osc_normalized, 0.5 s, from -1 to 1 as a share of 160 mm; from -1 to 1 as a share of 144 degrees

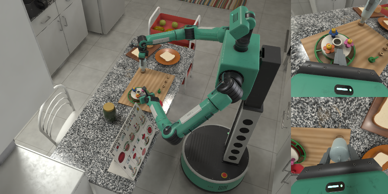R 718 -277 116, 1 0 -100, 10 -100 0, 53. L 637 22 62, 55 -63 -55, -75 -66 0, 0. Base. Camera 212 1365 1647, 19 -63 -75, -96 -27 -1

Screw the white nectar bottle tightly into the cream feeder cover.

[-0.032, 0.283, 0.263, 0.000, 0.001, 0.144, 0.21, 0.000, 0.000, 0.000, 0.000, 0.000, 0.000, 0.99, 0.000, 0.000, 0.000]
